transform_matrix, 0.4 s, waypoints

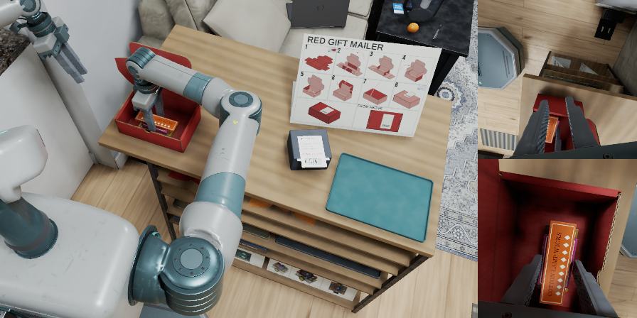R 640 68 909, 0 0 -100, -99 13 0, 53. L 664 300 1041, -4 -34 -94, 97 20 -12, 29. Base. Camera -106 -340 2003, 51 9 -85, 21 -98 3
right matrix: -0.127 -0.992 0.000 0.640 -0.992 0.127 -0.001 0.068 0.001 0.000 -1.000 0.909; gripper: 0.053
left matrix: -0.227 0.973 -0.045 0.664 0.919 0.199 -0.341 0.300 -0.323 -0.118 -0.939 1.041; gripper: 0.029
base: 0.000 0.000 0.000

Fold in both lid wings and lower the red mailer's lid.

right matrix: -0.127 -0.992 -0.001 0.639 -0.992 0.127 -0.010 0.061 0.010 0.000 -1.000 0.985
left matrix: -0.227 0.973 -0.045 0.664 0.919 0.199 -0.341 0.300 -0.323 -0.119 -0.939 1.041
